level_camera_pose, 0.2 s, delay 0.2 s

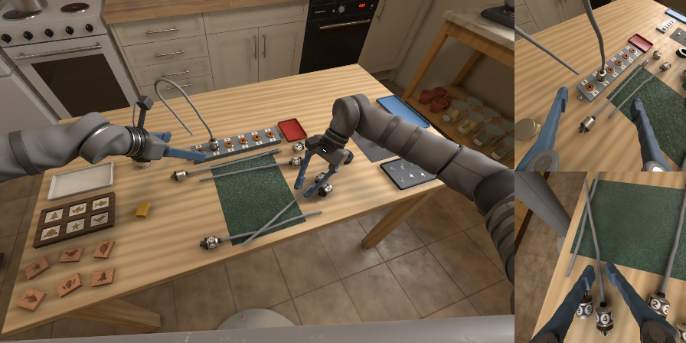R 140 586 387, -38 86 -34, -66 0 75, 22. L -213 492 471, 39 71 59, 83 1 -56, 124. Camera 619, 0 79 61, 100 0 0
R535647347462586466434500575022 L447623368539571559583501444124

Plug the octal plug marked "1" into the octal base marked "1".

R535649346462586466434500575022
